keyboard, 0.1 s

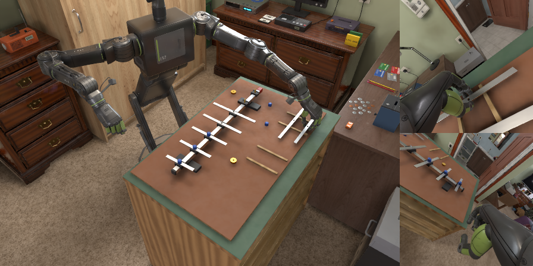R -369 913 953, 0 100 0, 76 0 -66, 15, tips 18 26 107, 17 68 107, 6 43 74, -10 40 66, -21 39 60. L 489 1037 1096, 0 100 0, -79 0 62, 11, tips 15 -30 125, 24 -56 126, 6 -56 126, -10 -40 66, -22 -39 60. Base. Camera 1926, -2 70 72, 100 3 0

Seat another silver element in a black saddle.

L> r1 x11 thumb 0 -6 -2 index 0 3 -1 middle 0 2 0 ring 0 0 -2 little 1 0 -1
